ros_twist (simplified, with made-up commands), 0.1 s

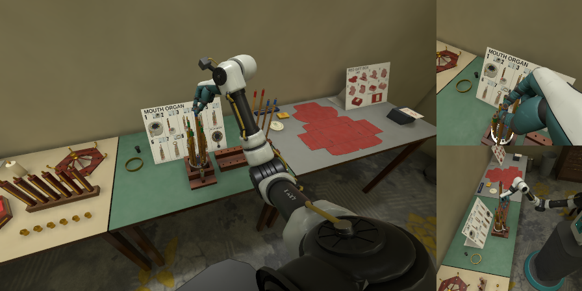R 577 -275 404, 7 49 -87, 99 -13 1, 1, tips 16 35 124, 17 56 126, 7 45 63, -10 43 56, -22 42 51. Base. Head -32 44. Camera 62 -48 762, 61 -38 -70, -53 -85 0

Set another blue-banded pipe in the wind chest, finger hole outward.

twist: {linear: {x: 0.010, y: 0.012, z: -0.011}, angular: {x: 0.01, y: -0.15, z: -0.04}}
gripper: {position: 0.000}
thumb: {thumb_x: 0.000, thumb_y: 0.000, thumb_z: 0.000}
index: {index_x: 0.000, index_y: 0.000, index_z: 0.000}
middle: {middle_x: 0.000, middle_y: 0.000, middle_z: 0.000}
ring: {ring_x: 0.000, ring_y: 0.000, ring_z: 0.000}
little: {little_x: 0.000, little_y: 0.000, little_z: 0.000}
cmd_vel: {linear: {x: 0.000, y: 0.000}, angular: {z: 0.00}}
head: {pan: 0.00, tilt: 0.00}
